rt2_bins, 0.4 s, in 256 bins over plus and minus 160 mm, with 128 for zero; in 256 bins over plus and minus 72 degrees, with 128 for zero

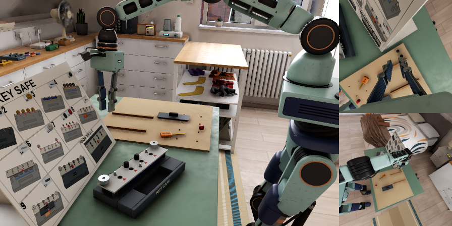R 641 244 111, -2 13 -99, 100 -7 -3, 24. Base. Camera 120 995 476, 33 -86 -40, -92 -38 5

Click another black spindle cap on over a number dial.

0 145 128 100 129 126 148 211 128 128 128
